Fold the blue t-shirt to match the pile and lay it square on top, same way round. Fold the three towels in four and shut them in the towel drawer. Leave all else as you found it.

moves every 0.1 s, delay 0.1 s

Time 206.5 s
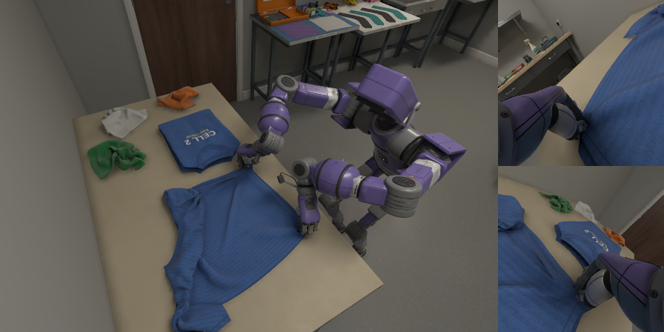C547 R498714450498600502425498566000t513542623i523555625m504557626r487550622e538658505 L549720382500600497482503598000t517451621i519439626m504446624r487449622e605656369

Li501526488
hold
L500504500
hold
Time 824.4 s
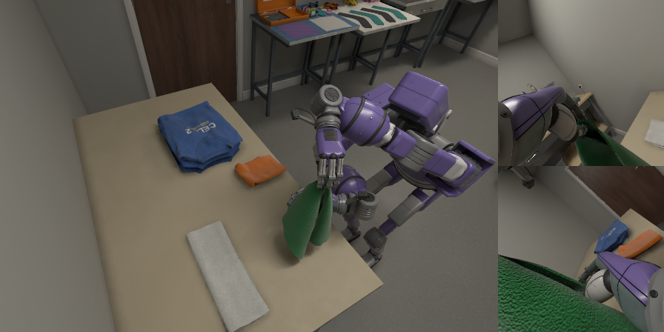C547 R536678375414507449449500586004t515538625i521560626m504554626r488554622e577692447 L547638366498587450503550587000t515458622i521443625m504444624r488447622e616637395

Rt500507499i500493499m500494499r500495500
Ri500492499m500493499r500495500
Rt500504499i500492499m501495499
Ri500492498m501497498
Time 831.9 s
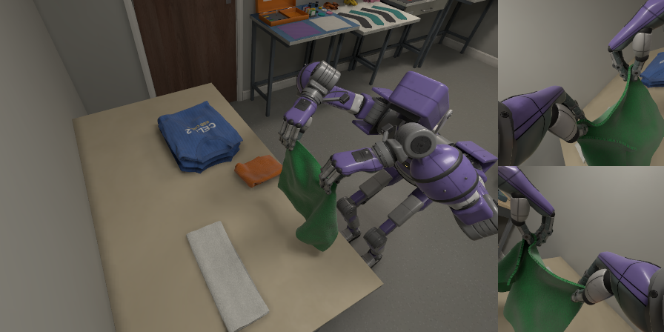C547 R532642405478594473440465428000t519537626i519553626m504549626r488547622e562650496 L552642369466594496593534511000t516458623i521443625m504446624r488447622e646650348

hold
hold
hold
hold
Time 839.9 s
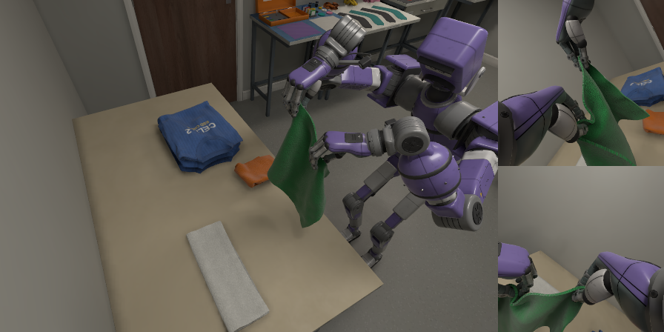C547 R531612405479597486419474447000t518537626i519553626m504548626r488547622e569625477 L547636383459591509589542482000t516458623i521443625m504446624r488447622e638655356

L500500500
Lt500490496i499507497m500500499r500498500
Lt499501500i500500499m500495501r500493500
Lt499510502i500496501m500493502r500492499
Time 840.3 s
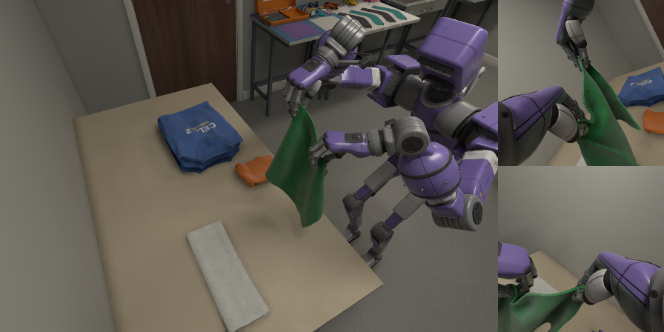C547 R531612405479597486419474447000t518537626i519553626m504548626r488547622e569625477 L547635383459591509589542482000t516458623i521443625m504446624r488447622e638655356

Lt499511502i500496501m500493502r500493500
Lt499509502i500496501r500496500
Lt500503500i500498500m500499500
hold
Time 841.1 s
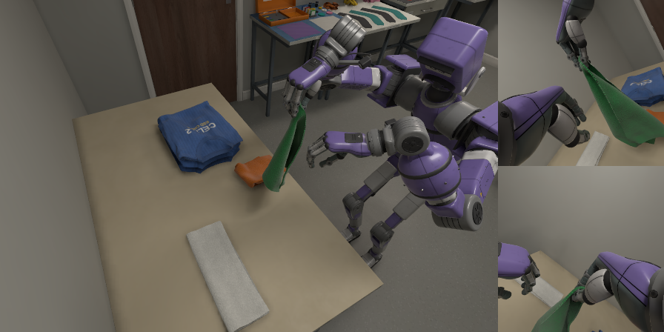C547 R531612405479597486419474447000t518537626i519553626m504548626r488547622e569625477 L547636383459591509589542482017t515469624i521437625m504437626r488437622e638655356

Li500498500
hold
Lt500502500i500498500m500498500r500498500
Lt500507500i500492500m500493500r500493500
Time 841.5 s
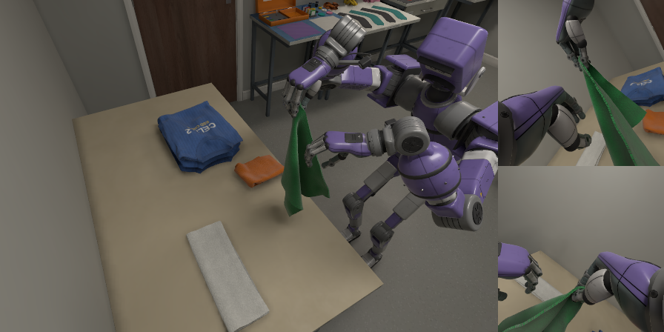C547 R531612405479597486419474447000t518537626i519553626m504548626r488547622e569625477 L547636383459591509589542482031t515476624i521430625m504430626r488429622e638655356

Lt500507500r500493500
hold
hold
Lt500501500
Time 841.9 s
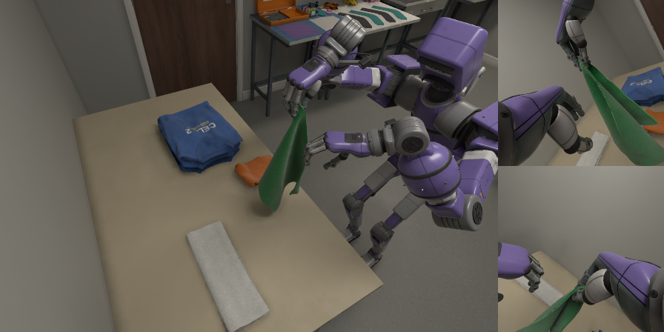C547 R531612405479597486419474447000t518537626i519553626m504548626r488547622e569625477 L547636383459591509589542482045t515483624i521423625m504423626r487422622e638655356

hold
hold
hold
hold
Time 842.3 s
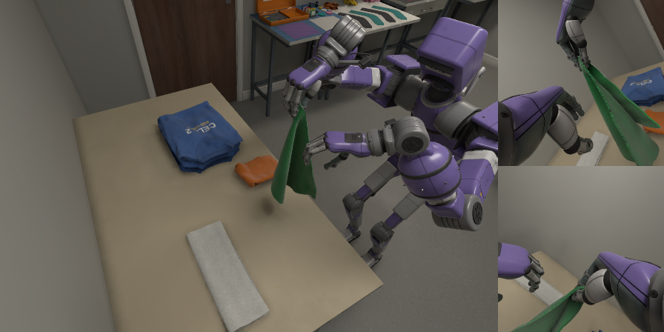C547 R531612405479597486419474447000t518537626i519553626m504548626r488547622e569625477 L547636383459591509589542482046t515484624i521423625m504423626r487422622e638655356

hold
hold
hold
hold
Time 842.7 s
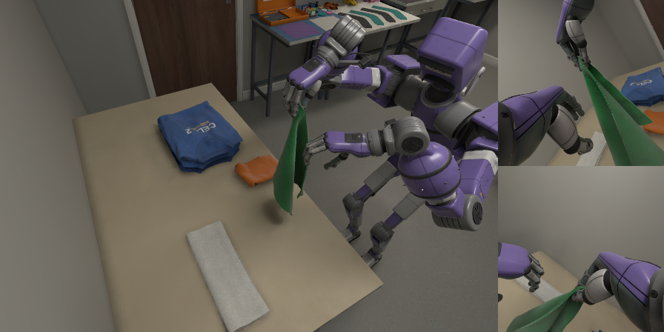C547 R531612405479597486419474447000t518537626i519553626m504548626r488547622e569625477 L547636383459591509589542482046t515484624i521423625m504423626r487422622e638655356

hold
hold
hold
L504499495500500501500t500501500i500499500m500499500r500499500
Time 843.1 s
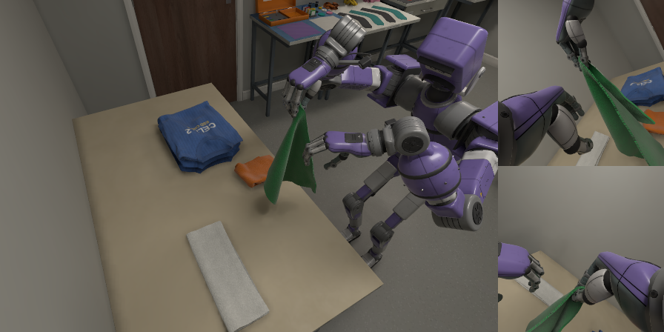C547 R531612405479597486419474447000t518537626i519553626m504548626r488547622e569625477 L547636383459591509589542482046t515484624i521423625m504423626r487422622e638655356

L508497490500501501500t500502500i500498500m500497500r500498500
L513496483500502502500
L518496478501503503500t500502500i500498500r500498500
L525497472501504504500t500503500i500497500m500497500r500497500
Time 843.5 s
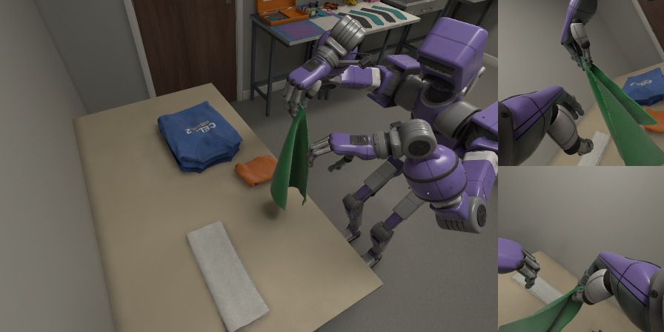C547 R531612405479597486419474447000t518537626i519553626m504548626r488547622e569625477 L550634379457590510588544481049t515485624i521421625m504420626r487420622e640655354

L530499470501505505500i500498500m500498500r500498500
L534505472502507507500t500503500i500498500m500498500r500497500
L534513478503508508500
L532524484503508508500r500499500
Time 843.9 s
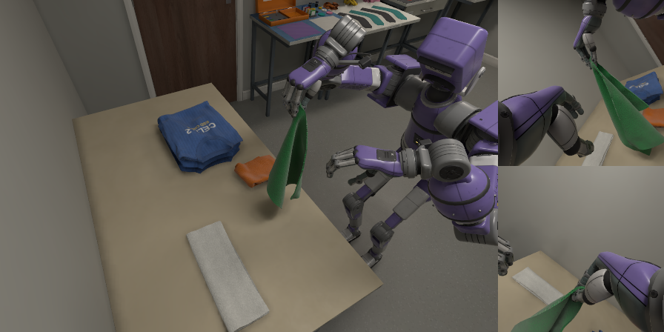C547 R531612405479597486419474447000t518537626i519553626m504548626r488547622e569625477 L560634369452587513584550476054t515488624i521419625m504418626r487418622e652661348

L529533490503508508500i500499500
L525539495503507507500e541535502
L521540499503506506500
L517537501503505505500
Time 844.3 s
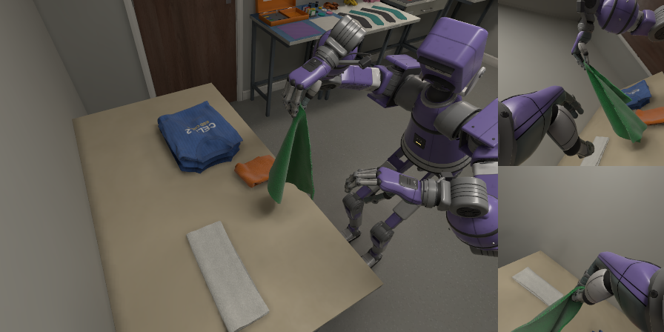C547 R531612405479597486419474447000t518537626i519553626m504548626r488547622e569625477 L573646363443579523573561469057t515489624i521417625m504418626r487417622e669675346

L513532502502504503500
L509524503501503502500
L506518503501502501500
L504509502
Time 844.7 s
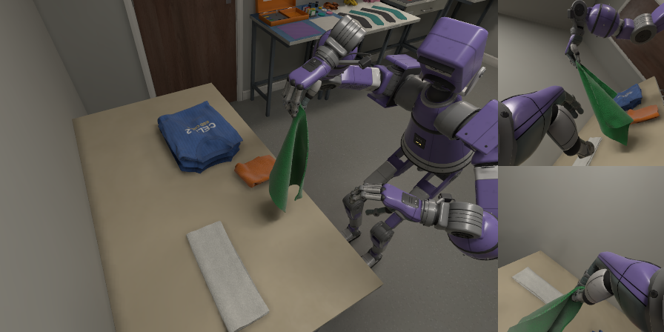C547 R531612405479597486419474447000t518537626i519553626m504548626r488547622e569625477 L579658364440575528568566468057t515489624i521417625m504418626r487417622e679685350

L501503501500501500500
L500500500
hold
hold
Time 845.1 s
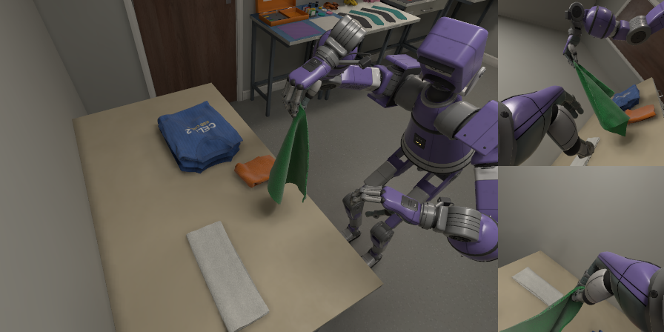C547 R531612405479597486419474447000t518537626i519553626m504548626r488547622e569625477 L580661365440574530566567467057t515489624i521417625m504418626r487417622e681686350

hold
hold
hold
hold
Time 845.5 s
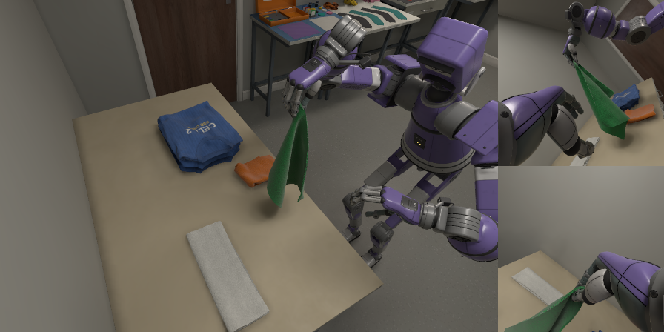C547 R531612405479597486419474447000t518537626i519553626m504548626r488547622e569625477 L580661365440574530566567467057t515489624i521417625m504418626r487417622e681686350

hold
hold
hold
hold
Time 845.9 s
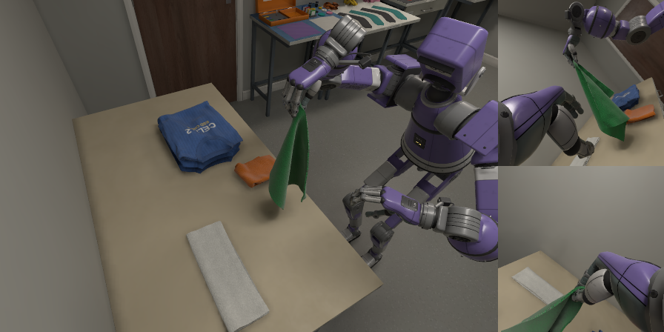C547 R531612405479597486419474447000t518537626i519553626m504548626r488547622e569625477 L580661365440574530566567467057t515489624i521417625m504418626r487417622e681686350

hold
hold
hold
hold
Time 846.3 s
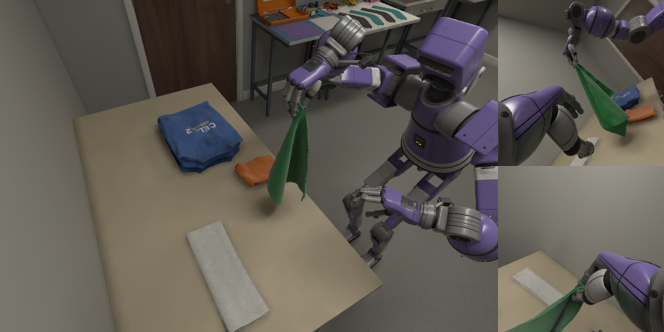C547 R531612405479597486419474447000t518537626i519553626m504548626r488547622e569625477 L580661365440574530566567467057t515489624i521417625m504418626r487417622e681686350

hold
hold
hold
hold
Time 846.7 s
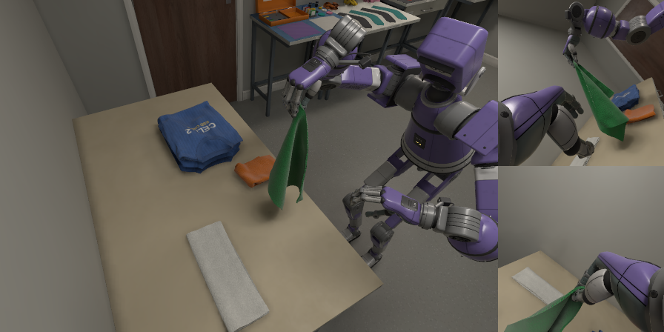C547 R531612405479597486419474447000t518537626i519553626m504548626r488547622e569625477 L580661365440574530566567467057t515489624i521417625m504418626r487417622e681686350

hold
hold
hold
hold
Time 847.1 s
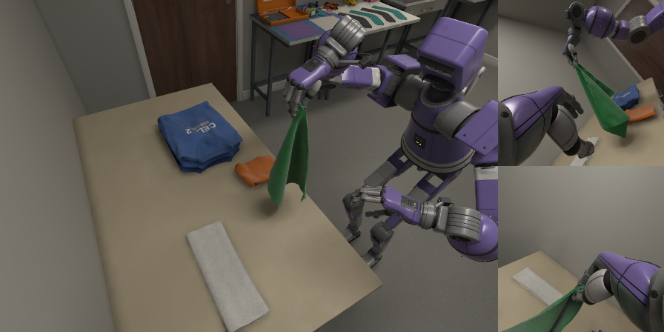C547 R531612405479597486419474447000t518537626i519553626m504548626r488547622e569625477 L580661365440574530566567467057t515489624i521417625m504418626r487417622e681686350

hold
hold
hold
hold
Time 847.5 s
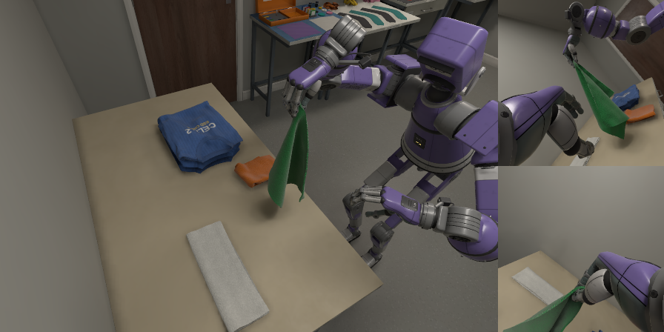C547 R531612405479597486419474447000t519537626i519553626m504548626r488547622e569625477 L580661365440574530566567467057t515489624i521417625m504418626r487417622e681686350

hold
hold
hold
hold
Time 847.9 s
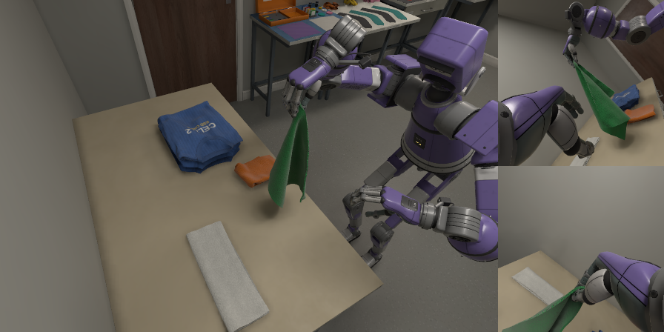C547 R531612405479597486419474447000t519537626i519553626m504548626r488547622e569625477 L580661365440574530566567467057t515489624i521417625m504418626r487417622e681686350

hold
hold
hold
hold
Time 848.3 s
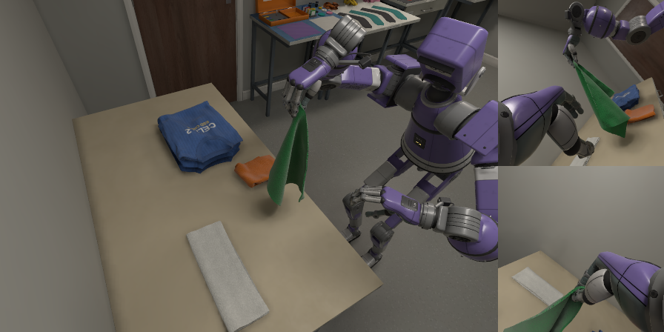C547 R531612405479597486419474447000t519537626i519553626m504548626r488547622e569625477 L580661365440574530566567467057t515489624i521417625m504418626r487417622e681686350

hold
hold
hold
hold
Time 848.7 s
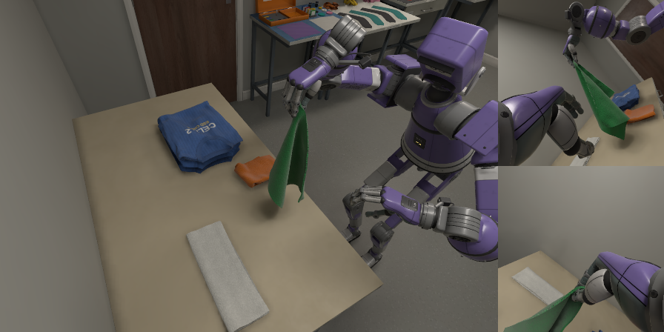C547 R531612405479597486419474447000t519537626i519553626m504548626r488547622e569625477 L580661365440574530566567467057t515489624i521417625m504418626r487417622e681686350

hold
hold
hold
hold
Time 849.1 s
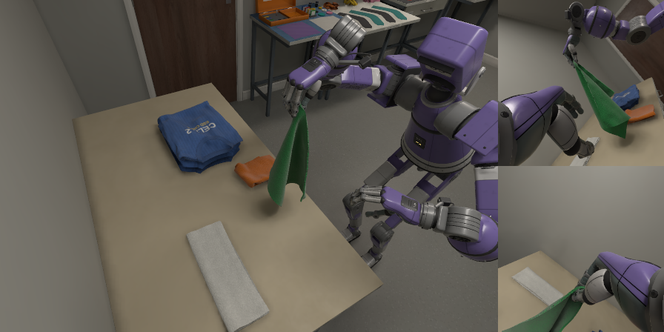C547 R531612405479597486419474447000t519537626i519553626m504548626r488547622e569625477 L580661365440574530566567467057t515489624i521417625m504418626r487417622e681686350

hold
hold
hold
hold
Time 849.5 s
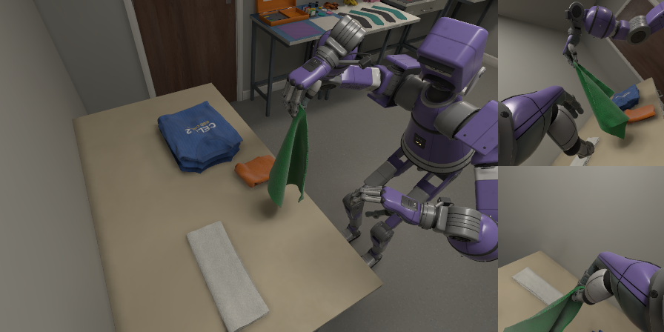C547 R531612405479597486419474447000t519537626i519553626m504548626r488547622e569625477 L580661365440574530566567467057t515489624i521417625m504418626r487417622e681686350

hold
hold
hold
hold
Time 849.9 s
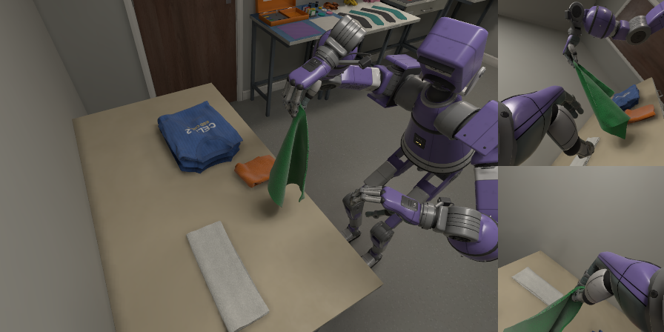C547 R531612405479597486419474447000t519537626i519553626m504548626r488547622e569625477 L580661365440574530566567467057t515489624i521417625m504418626r487417622e681686350

hold
hold
hold
hold
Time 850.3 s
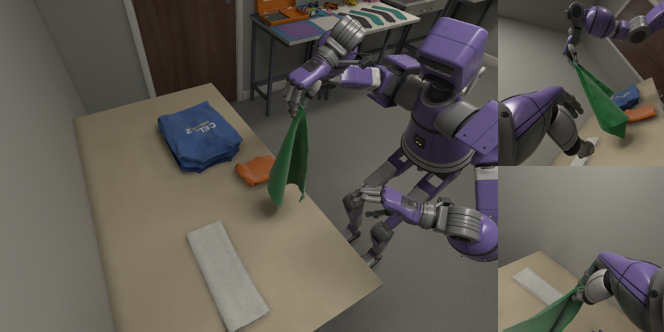C547 R531612405479597486419474447000t519537626i519553626m504548626r488547622e569625477 L580661365440574530566567467057t515489624i521417625m504418626r487417622e681686350

hold
hold
hold
hold
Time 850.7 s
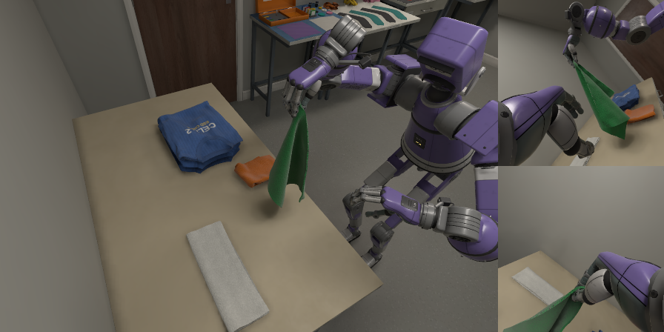C547 R531612405479597486419474447000t519537626i519553626m504548626r488547622e569625477 L580661365440574530566567467057t515489624i521417625m504418626r487417622e681686350

hold
hold
hold
hold
hold
